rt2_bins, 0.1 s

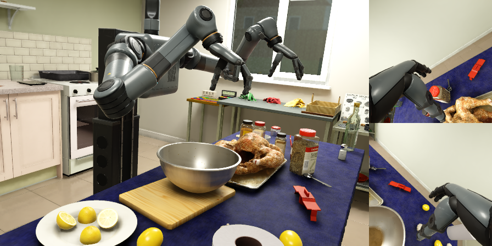R 470 -212 413, 0 0 -100, 100 2 0, 89, tips 17 -6 124, 28 98 125, 6 99 125, -13 40 67. L 571 237 444, 0 0 -100, -100 0 0, 96, tips 17 13 122, 29 -106 123, 6 -107 125, -18 -107 121. Base. Camera 746 -1129 509, -41 89 -22, 90 43 6

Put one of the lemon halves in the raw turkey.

0 128 114 119 128 128 132 47 128 128 128 128 131 128 128 135 128 128 128 128 128 128 128 128 128 128 0 128 128 128 128 128 128 128 128 128 128 128 128 128 128 128
